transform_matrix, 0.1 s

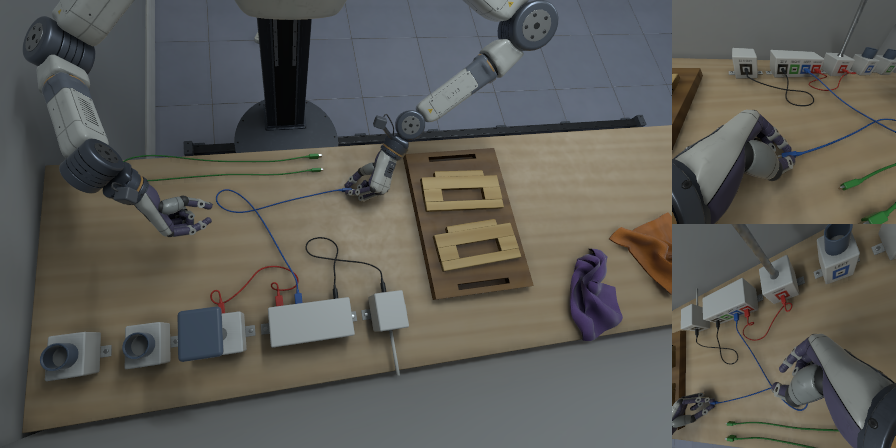R 552 -228 138, -20 85 -49, 74 -20 -64, 8, tips 15 30 125, 15 63 125, 6 44 74, -10 41 66, -22 39 60. L 475 119 16, 0 -68 -73, -100 0 0, 0, tips 15 -35 124, 17 -54 126, 6 -44 74, -10 -40 66, -21 -39 59. Base. Camera 826 -81 907, -27 16 -95, 14 98 13
right matrix: 0.643 0.740 -0.200 0.552 0.492 -0.199 0.847 -0.228 0.587 -0.643 -0.492 0.138; gripper: 0.008; thumb: 0.015 0.030 0.125; index: 0.015 0.063 0.125; middle: 0.006 0.044 0.074; ring: -0.010 0.041 0.066; little: -0.022 0.039 0.060
left matrix: 0.000 -1.000 -0.001 0.475 -0.730 0.001 -0.684 0.119 0.684 0.001 -0.730 0.016; gripper: 0.000; thumb: 0.015 -0.035 0.124; index: 0.017 -0.054 0.126; middle: 0.006 -0.044 0.074; ring: -0.010 -0.040 0.066; little: -0.021 -0.039 0.059
base: 0.000 0.000 0.000

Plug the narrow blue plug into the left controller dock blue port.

right gripper: 0.009; index: 0.015 0.064 0.125; middle: 0.006 0.044 0.073; little: -0.021 0.039 0.059
left matrix: 0.000 -1.000 -0.002 0.475 -0.730 0.001 -0.684 0.119 0.684 0.001 -0.730 0.015; thumb: 0.016 -0.052 0.118; index: 0.019 -0.038 0.119; middle: 0.006 -0.044 0.071; ring: -0.010 -0.040 0.063; little: -0.020 -0.039 0.056
